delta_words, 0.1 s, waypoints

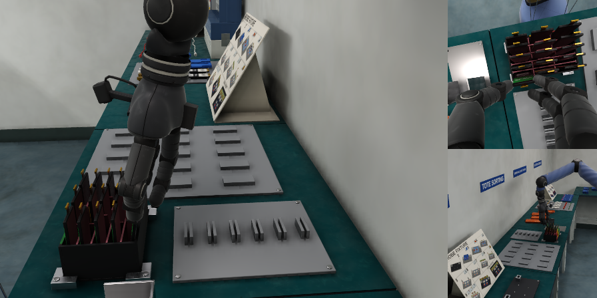R -115 305 542, -22 97 -1, 15 4 99, 33, tips 0 -29 176, 15 30 178, -15 22 177. Camera 416, 0 39 92, 100 0 0

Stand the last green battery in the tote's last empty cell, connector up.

R left 3 down 12 tipright 2 close 15t500506498i500491498m500500500
